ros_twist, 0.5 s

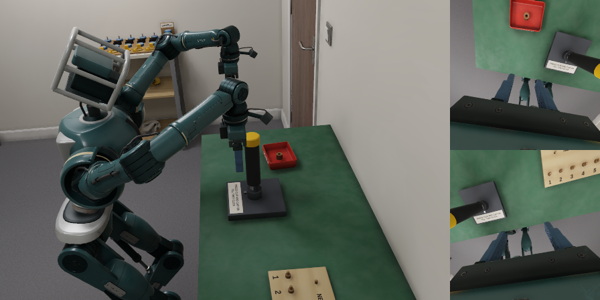R 471 -218 331, 0 0 -100, 0 -100 0, 78. L 470 237 334, 0 0 -100, 1 -100 0, 44. Base. Camera 463 -1280 1015, -2 85 -52, 100 -2 -8

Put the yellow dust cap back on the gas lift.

right_twist: {linear: {x: -0.003, y: -0.006, z: 0.000}, angular: {x: 0.00, y: 0.00, z: 0.00}}
right_gripper: {position: 0.078}
left_twist: {linear: {x: 0.000, y: 0.000, z: 0.000}, angular: {x: 0.00, y: 0.00, z: 0.00}}
left_gripper: {position: 0.044}
cmd_vel: {linear: {x: 0.000, y: 0.000}, angular: {z: 0.000}}
